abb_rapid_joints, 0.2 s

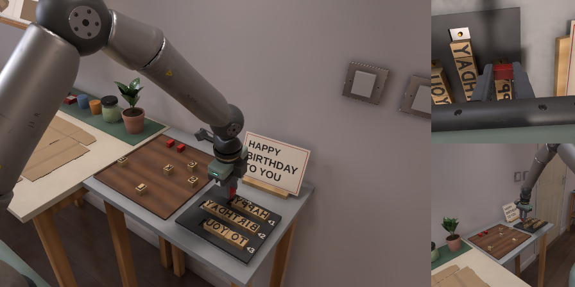R joints 5 38 -14 101 19 36 60, 578 -139 60, 13 0 -99, 99 0 13, 25. Torso joints 496. Base. Camera 15 -483 645, 68 48 -56, 58 -81 2
MoveAbsJ [4.7,38.0,-14.1,101.3,18.9,35.5,59.9], vmax, fine, tool0;
g_MoveTo 24.9;
Set_torso [495.6];
Set_base [0.0,0.0,0.0];

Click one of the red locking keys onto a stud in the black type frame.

MoveAbsJ [5.4,39.5,-13.5,101.4,19.5,33.9,59.1], vmax, fine, tool0;
g_MoveTo 0.0;
Set_base [0.0,-0.2,0.0];
